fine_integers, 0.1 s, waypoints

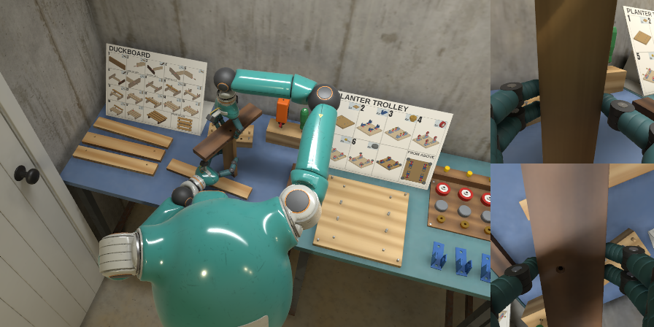R 453 -130 259, 1 0 -100, 83 56 1, 56, tips 0 -37 145, 12 36 147, -12 36 147. L 449 -126 116, 57 -82 0, -82 -57 0, 49, tips 0 32 145, 12 -34 146, -12 -34 146. Base. Camera -564 53 1483, 57 -14 -81, -24 -97 -1
45252,-13014,25889,14759,27636,85,5594,0,-3748,14505,1152,3551,14690,-1151,3561,14658,44911,-12578,11574,16323,-8637,16413,4903,0,3221,14485,1151,-3401,14609,-1152,-3383,14617,0,0,0

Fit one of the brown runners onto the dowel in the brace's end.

45220,-13012,25689,14754,27633,99,5595,0,-3763,14463,1151,3680,14650,-1151,3687,14618,44978,-12613,11339,16381,-8632,16363,3441,0,-546,12904,1151,-112,13518,-1152,-118,13612,34,23,-8
